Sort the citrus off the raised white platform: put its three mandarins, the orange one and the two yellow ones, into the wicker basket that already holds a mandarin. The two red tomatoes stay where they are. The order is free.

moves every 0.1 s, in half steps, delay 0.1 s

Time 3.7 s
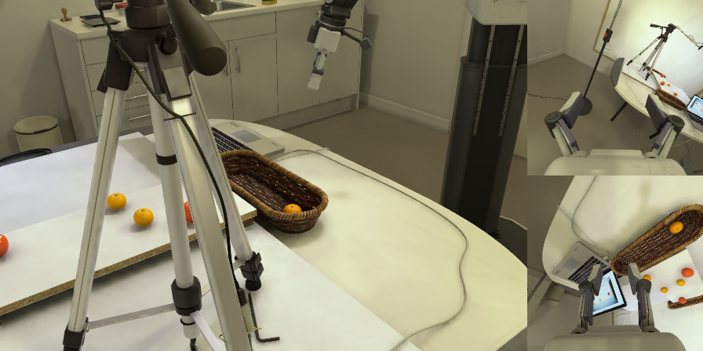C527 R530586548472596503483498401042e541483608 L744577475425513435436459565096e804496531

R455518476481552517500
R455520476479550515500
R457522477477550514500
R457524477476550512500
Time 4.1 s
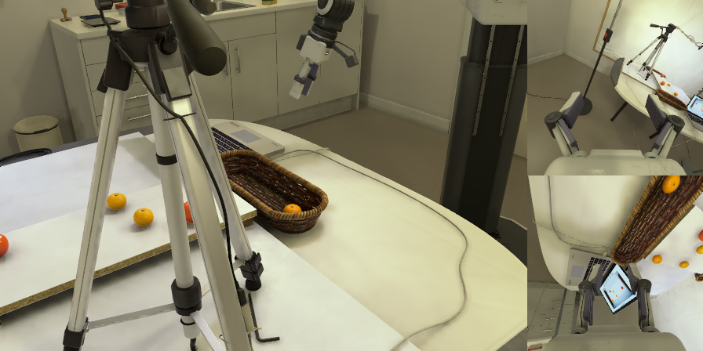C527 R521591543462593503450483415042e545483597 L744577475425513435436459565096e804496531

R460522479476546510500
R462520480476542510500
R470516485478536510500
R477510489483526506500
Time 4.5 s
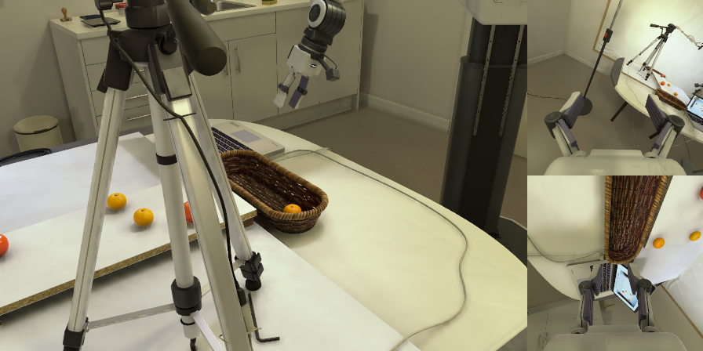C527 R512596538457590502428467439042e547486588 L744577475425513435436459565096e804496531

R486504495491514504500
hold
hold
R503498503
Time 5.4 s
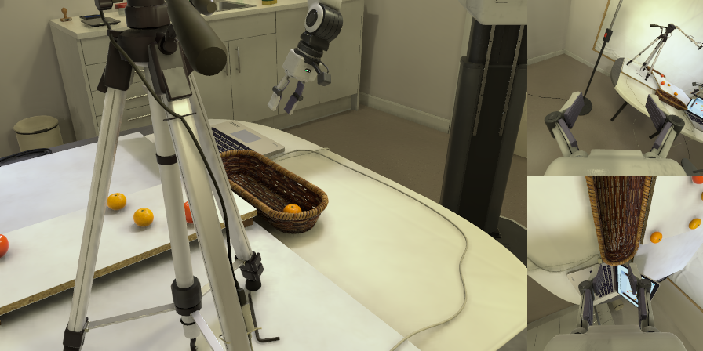C527 R510598537455589501424462448042e548489586 L744577475425513435436459566096e803497531

R503548503e504548491 L502548501e492548492
R502556501e505554486 L500556502e487554489
R500552502e503552489 L500554502e489554490
R500546502e502550493 L501546504e495548495
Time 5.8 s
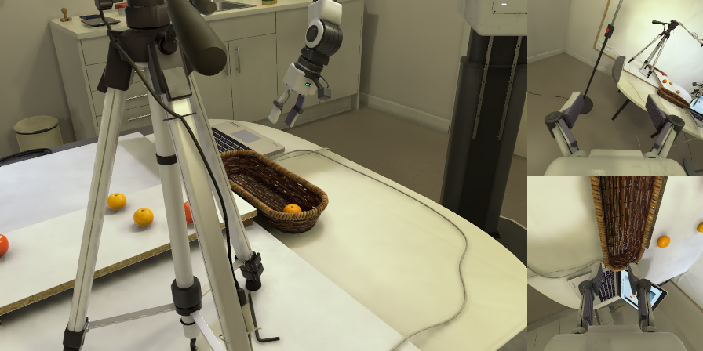C527 R510606537455589501424462448042e548498585 L744585475425513435436459566096e803506530

R501544504e503546495 L501542504e495546495
R501542504e502546493 L501540504e495544495
R500540502e503546495 L500542502e495544495
R500542502e503546495 L502544501e495546495
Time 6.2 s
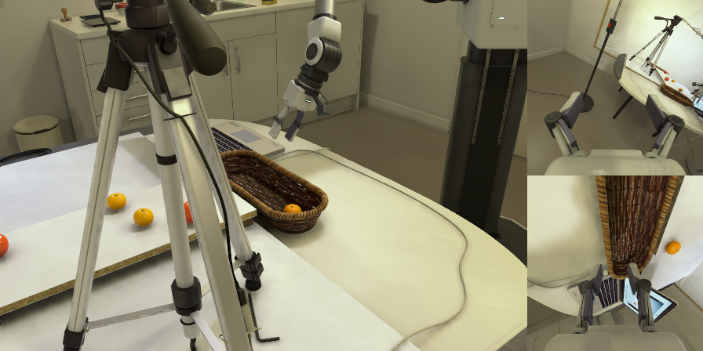C527 R510617537455589501424462448042e548507585 L744596475425513435436459566096e803515530

R502540501e503544495 L502542501e495544495
R502534501e501540498 L500534502e498540500
R502522501e500532502 L500522502e503530505
R501508504
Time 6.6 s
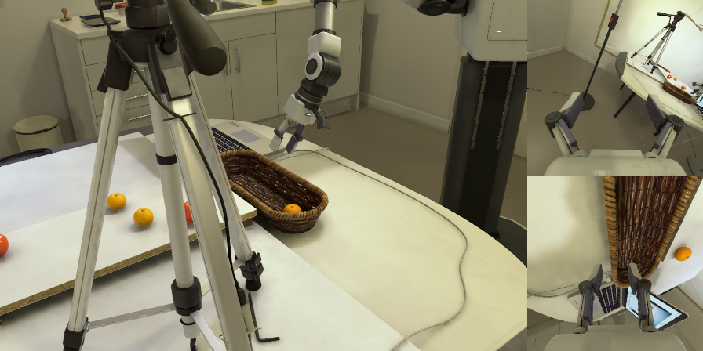C527 R510625537455589501424462448042e548516585 L744605475425513435436459566096e803524530

hold
hold
hold
hold
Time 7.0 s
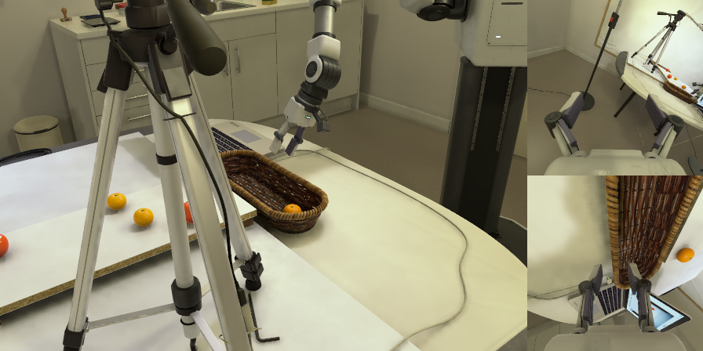C527 R510627537455589501424462448042e547518586 L744606475425513435436459566096e804526532

R492516502498502500500
R484532502
R476546502
R473550500
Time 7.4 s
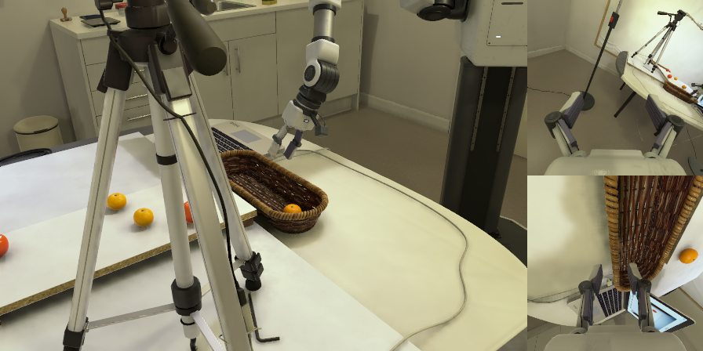C527 R508630537454589501423461449042e548520584 L744606475425513435436459566096e804526531

R476544502
R482534502
R492518502
hold
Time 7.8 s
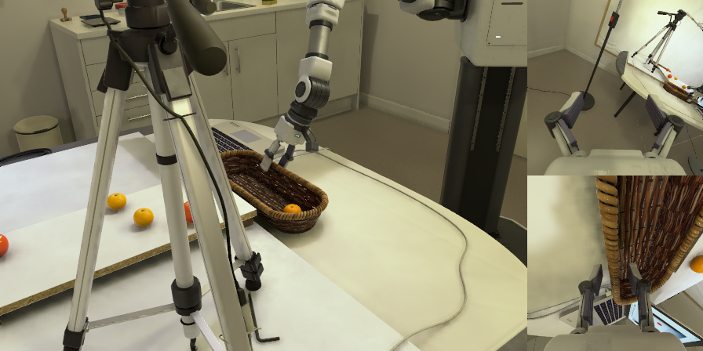C527 R503639537455589501423461449042e548527579 L744606475425513435436459566096e804526531

hold
R500498502500500500467
R500498502
hold
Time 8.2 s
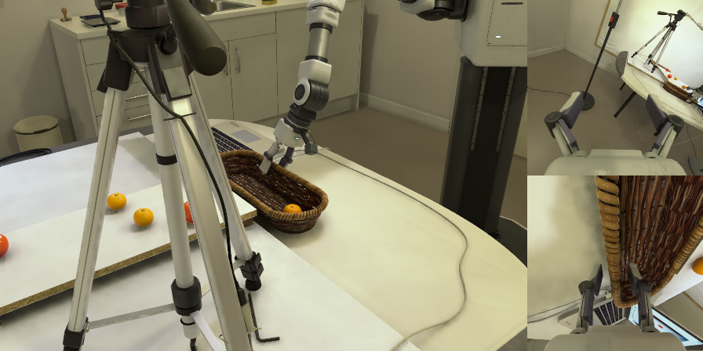C527 R503640537454589501423461449039e548528579 L744606475425513435436459566096e804526532

hold
hold
hold
R503498503500500500495
hold
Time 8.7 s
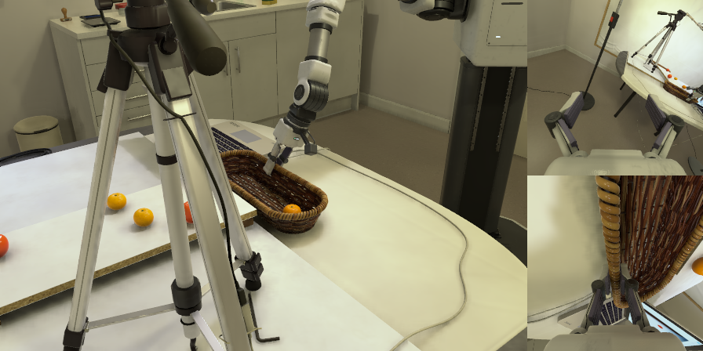C527 R503640537454589501423461449013e548528578 L744606475425513435436459566096e804526531

hold
hold
hold
hold
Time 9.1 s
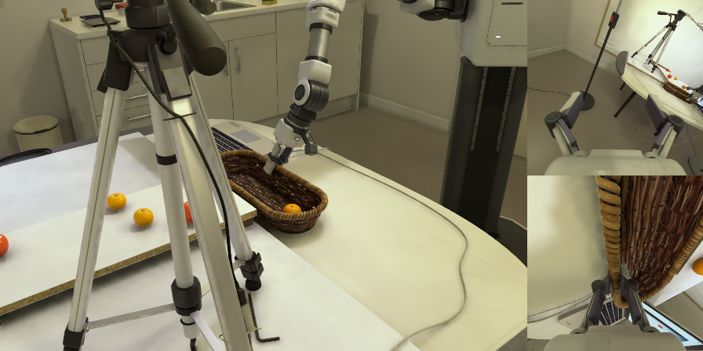C527 R503640537454589501424461448013e548528578 L744606475425513435436459566096e804526531

hold
hold
R501494504
R503494505
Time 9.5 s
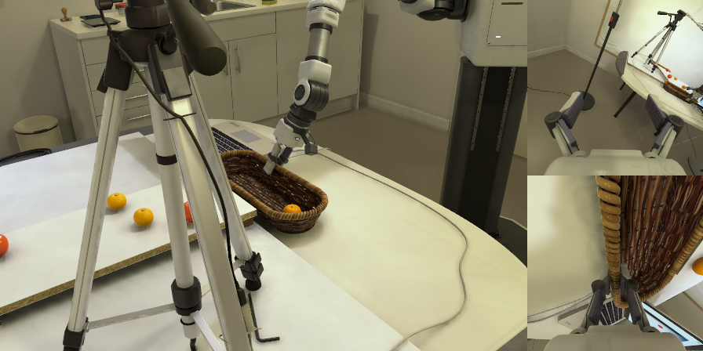C527 R503640537454589501424461448013e548528578 L744606475425513435436459566096e804526531

hold
R502496501498500500500
R500496502
hold
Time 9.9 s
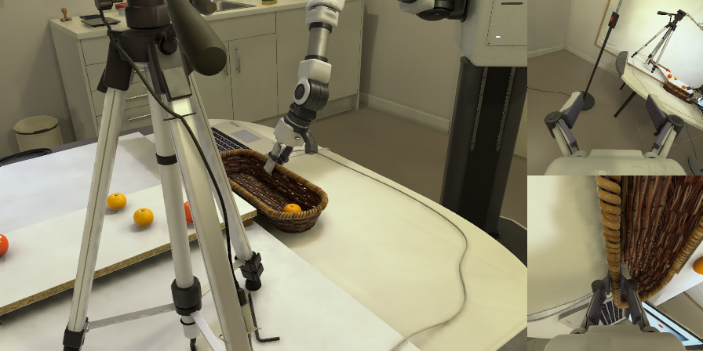C527 R503640537455589501423462448013e548528579 L744606475425513435436459566096e804526531

R507498496
R517498486
R530496472
R543496458
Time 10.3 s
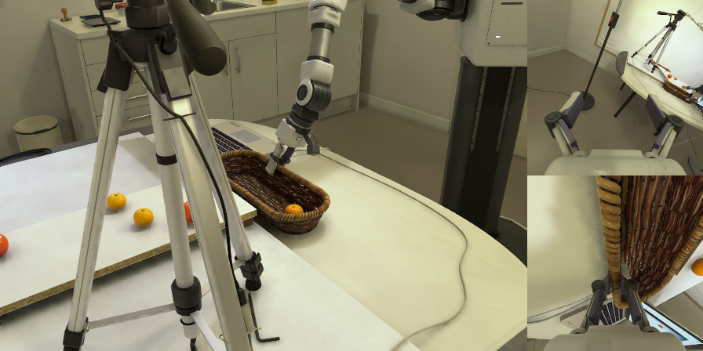C527 R505640535454589501423461449013e549528578 L744606475425513435436459566096e804526532

R557496445
R566496434
R571496429
R575496426
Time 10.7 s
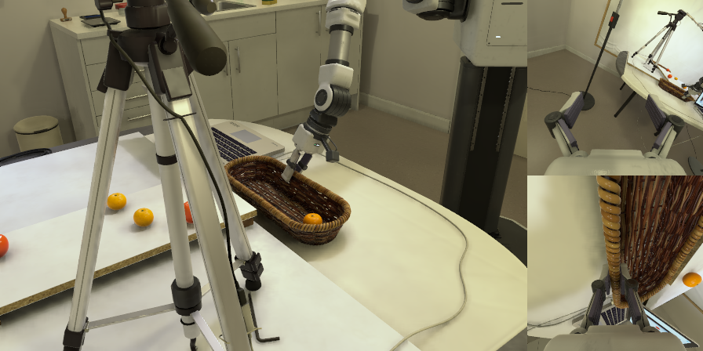C527 R516640523454589501423461449013e558527566 L744606475425513435436459565096e804526531

R575496426
R575496426
R574496424
R572496425
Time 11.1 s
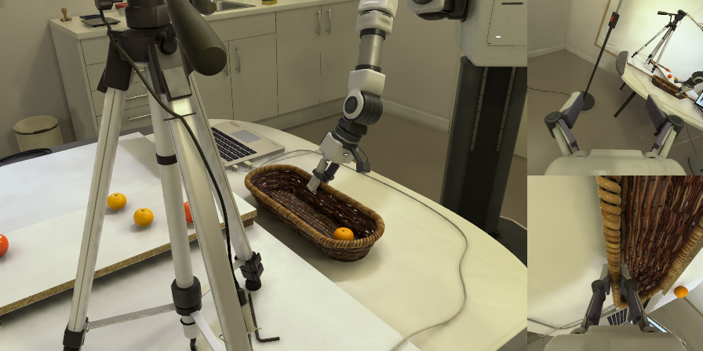C527 R531640508454589501423462449013e572528553 L744606475425513435436459565096e804526532

R573496427
R573496427
R573496427
R571496427
